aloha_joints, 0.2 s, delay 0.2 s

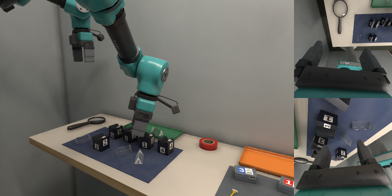R joints -17 51 85 -6 59 61, 654 -62 83, -21 18 -96, -62 -79 -1, 66. L joints -10 28 86 -21 71 18, 643 273 297, 0 0 -100, 0 -100 0, 94. Camera 270 -516 316, 67 71 -22, 73 -68 0
[-0.174, 0.488, 1.505, -0.363, 1.233, 0.308, 1.00, -0.299, 0.888, 1.476, -0.110, 1.034, 1.072, 0.70]

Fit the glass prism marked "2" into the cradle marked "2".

[-0.174, 0.488, 1.505, -0.363, 1.233, 0.308, 1.00, -0.198, 0.854, 1.522, 0.101, 1.098, 0.995, 0.70]
